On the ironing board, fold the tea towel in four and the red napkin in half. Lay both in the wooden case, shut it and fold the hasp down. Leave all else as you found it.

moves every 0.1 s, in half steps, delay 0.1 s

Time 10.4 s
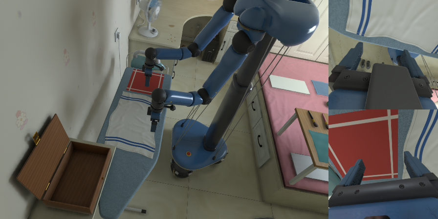C549 R507770548500600500493500400094e581716579 L520757444500600500507500600094e589724476

hold
B500502500
B499506499
B497512498
B496519498
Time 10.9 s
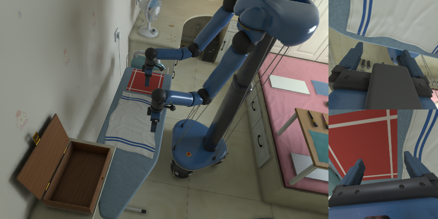C549 R507771547500600500493500400094e581716578 L520757443500600500507500600094e589724475

B495526498
B493531497
B492535496
B492539495
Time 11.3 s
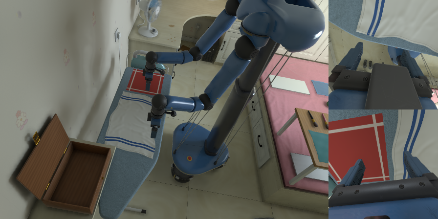C549 R509771536500600500492500400094e583716567 L521757432500600500508500600094e590724465

B492543495
B491546495
B490548494
B490549494
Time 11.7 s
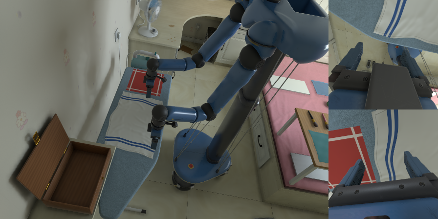C549 R512770518500600500491500400094e586716549 L522757414500600500510500600094e591724447

B489550494
B489550495
B490549495
B491547495
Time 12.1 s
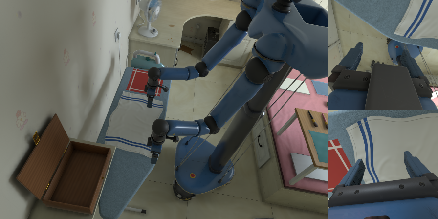C549 R515770497500600500489500401094e589716528 L523757393500600500512500599094e593724425

B491544494
B491541495
R500500502 B492537496
B494532496
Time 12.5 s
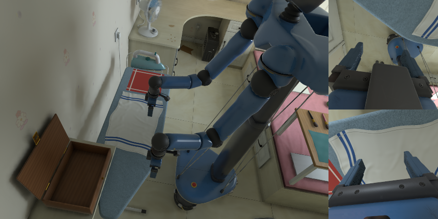C549 R516771480500600500487500401094e592716509 L523757376500600500513500599094e594724406

B495527497
B495522498
B496516498
B498510498
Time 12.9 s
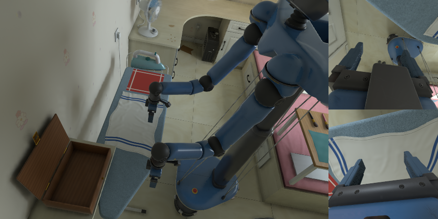C549 R517770469500600500486500401094e593716496 L523757365500600500514500599094e594724394

hold
hold
hold
R496500517499512504496 L490502518499512504496
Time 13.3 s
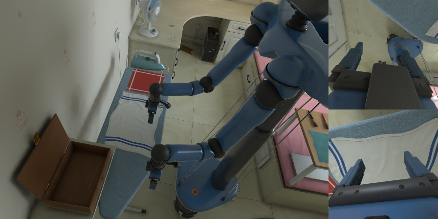C549 R518770468500600500486500401094e593716494 L523757364500600500514500599094e594724391

R490502530499524506490 L480508531499524506490
R486502542499534510500 L474514546499534508500
R484502555498544512489 L468516557498544512483
R483504565498550514500 L461518566498550514500
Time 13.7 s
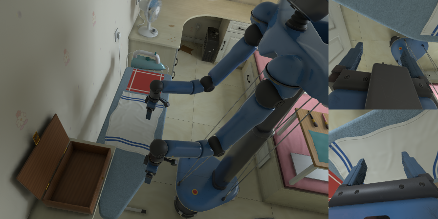C549 R515771476494600500466498406078e595718497 L518760372495600500534502594090e594724394

R480504570498554514493 L456518573498554514486
R478504572497556510500 L455520577498556512500
R478504572497556507492 L456520575497556508492
R478504570496556501500 L454520573496556501500
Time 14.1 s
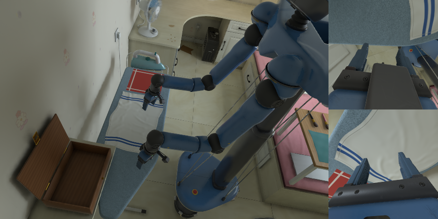C549 R511772491486599502431491428063e598720502 L509764388485599502569509572063e595725398

R478504572495556495492 L454522575495556495493
R476504572495556493500 L454520575495556491500
R478506572495556491493 L455520577495556491493
R480504570495554491500 L456518575495554493500
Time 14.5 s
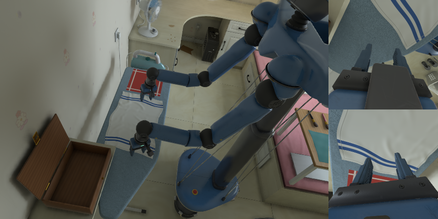C549 R506773507491600503407493464048e592717507 L499769405491600503593507536048e585721402

R482502567495552493496 L460518571495552493495
R484502557495546493500 L466514559495546493500
R487502546495536495500 L472512546495536495500
R489500534497526496500 L479508535498526498500
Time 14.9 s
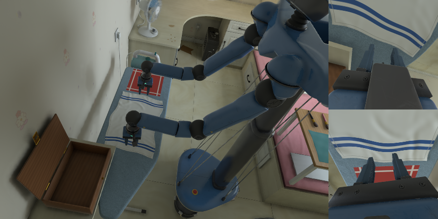C549 R502774521498600501400498501043e583711513 L490773419499600501600501499042e572713408

R493498523500520498500 L485506524500518498500
R497498510 L494502511500510498500
R500498502500502500497 L498498502500502500497
L502498500500500502497
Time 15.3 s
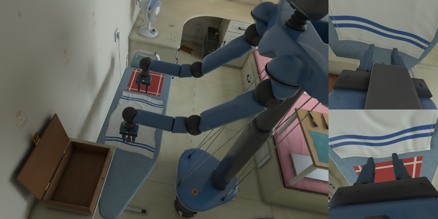C549 R500774525500600500401500513043e580708516 L487774424500600500599500487042e566709411

L502500500500500500497
hold
hold
hold
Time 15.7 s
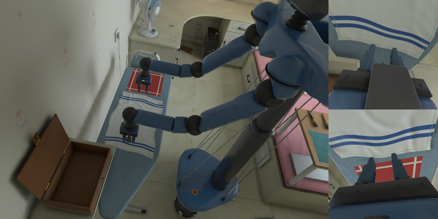C549 R500774525500600500401500513040e580708516 L488774424500600500599500487039e566709411

R500506500 L500504500
R500518500e500518500 L500516500e502520500
R502532500e500536500 L500532500e502538500
R502538500e502544500 L502540500e502544500
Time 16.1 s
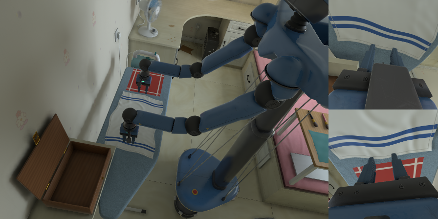C549 R500777525500600500401500513040e579709516 L488777424500600500599500487039e566710411

R498532500e500536500 L500532500e502536500
R500520500e500522500 L500520500e502524500
R500506500
hold
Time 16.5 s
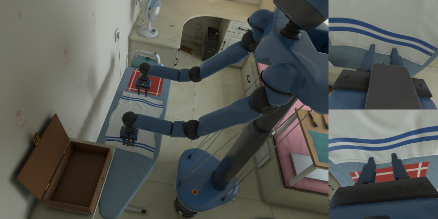C549 R500783525500600500401500512040e580717516 L487783424500600500599500487039e566718411

hold
hold
hold
R502518498 L502520500
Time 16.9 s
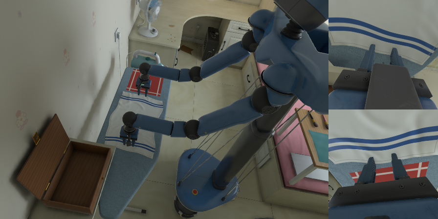C549 R500783525500600500401500512040e579717516 L488783424500600500599500487039e566718411

R503534495 L502536498
R501538496 L502538498
R500530498498500500500 L500530500500500502500
R500516498 L502518500
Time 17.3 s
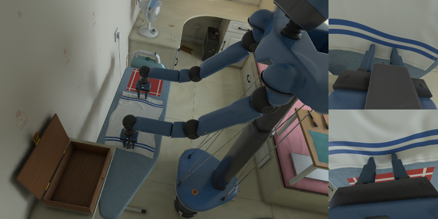C549 R500790524500600500401500512040e579717515 L488790423500600500599500487039e566718411

R502506500500500500500 L502506500
hold
hold
R502506500500500500492 L502506500500500500492
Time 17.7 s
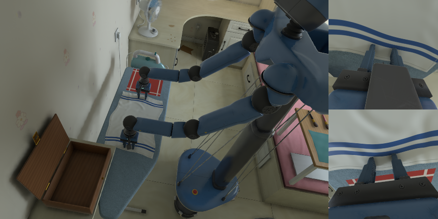C549 R500790524500600500401500512040e578716516 L488790423499600500599501487039e566718411

hold
hold
L500506500500500500492
L498506500500500500492
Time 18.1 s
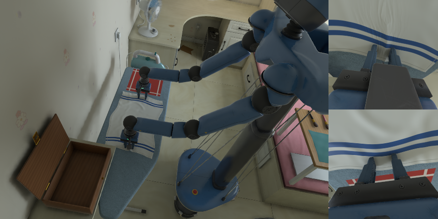C549 R501790524500600500401500512037e578716516 L488790423500600500599500487027e566718411

R498504500500500500492 L498506500500500500492
L498506500500498500492
R498506500500500500492 L498506500500498500492
L500506500500500500493
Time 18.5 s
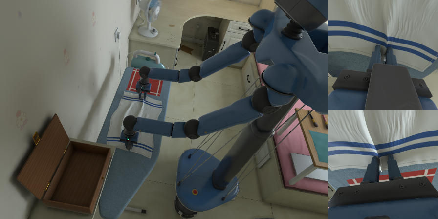C549 R501790524500600500401500512018e578716516 L488790423500600500599500488012e566718411

R500506500500500500493 L500506500500500500495
L500506500500500500496
R500506500500500500496
L498508500500500500497
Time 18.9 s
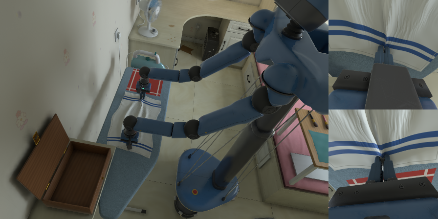C549 R501790524500600500401500512004e578716516 L488790423499600500599501488004e566718411

R498506500500500498497
L498506500
hold
hold
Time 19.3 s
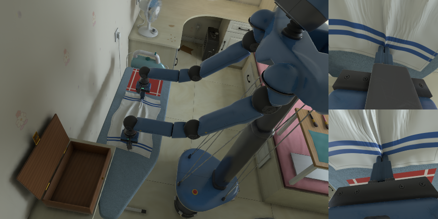C549 R501790524500600500401500512003e578716516 L488790423500600500599500488002e566718411

hold
R496482501499500506500 L494480499501502504500
R492454499500500512500 L490454499501502510500
R490428497502502514500 L488428498502502514500
R489412496503502518500 L485410496503502518500
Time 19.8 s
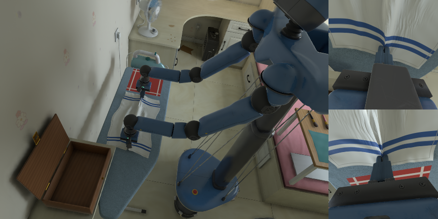C549 R500786524496600500401496513003e581719515 L487786423496600501599504487002e568720411

R485404492503500520500 L483404492503502520500
R480404489503500522500 L478404489503502520500
R472406486503500522500 L470406486503500522500
R473414484503500522500 L469412484503500522500
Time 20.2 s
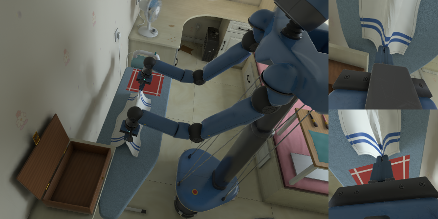C549 R496765523481598502403481513003e585722514 L483765422481598503597519486002e571722409

R495440482503500522500 L494442485503500522500
R525474480503500522500 L526474482503500522500
R554510484503500518500 L556510484502500516500
R571536488502500512500 L573536487502500512500
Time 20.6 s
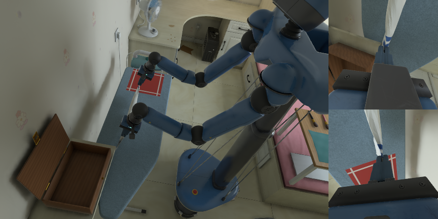C549 R495753519465594504407465512003e591725512 L481752418465594505593535487002e576726407

R574548491501500508500 L577548491499500510500
R570550492501500508500 L574550491499500508500
R567552490501500508500 L571552490501500508500
R567554490501500508500 L571552490501500508500
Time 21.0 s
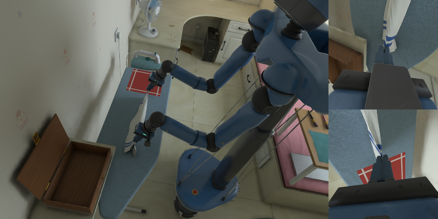C549 R511761516458591505410458512003e611734510 L498761416458591506590542487002e597734405

R569552490501500510500 L571552490501500508500
R567550490501500510500 L569552490501500510500
R566552492502500512500 L565552490502500512500
R562552493502500512500 L562552493502500512500
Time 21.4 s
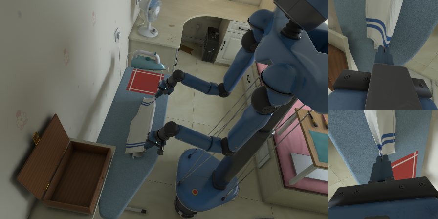C549 R525773514452587506413451511003e632738509 L513773414452588507587548487002e619738402

R557550492500500512500 L558550494502500512500
R555548492500500512500 L555548492502500512500
R553540492501500510500 L553540492501500510500
R549532493501500508500 L549532493501500508500
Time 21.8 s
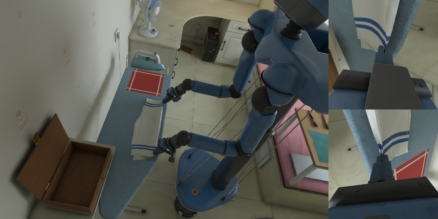C549 R539784512444583507418444511003e651737509 L526784412445583508582556488002e638736401

R544524494501500506500 L544524494501500506500
R538518496501500504519 L538518495501500504520
R522510499 L522508497
L506502499
